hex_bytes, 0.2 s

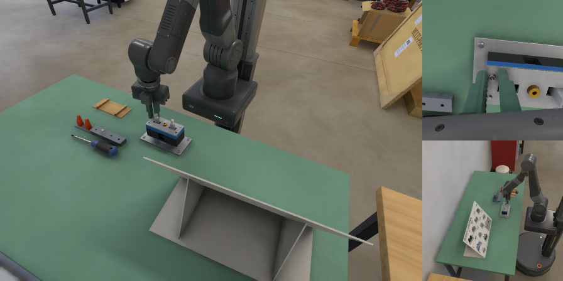R -167 522 622, 0 100 -1, 97 0 -24, 13. Base. Camera 612, 5 71 70, 100 -7 0

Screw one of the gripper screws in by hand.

800800800800800800CB1800800800
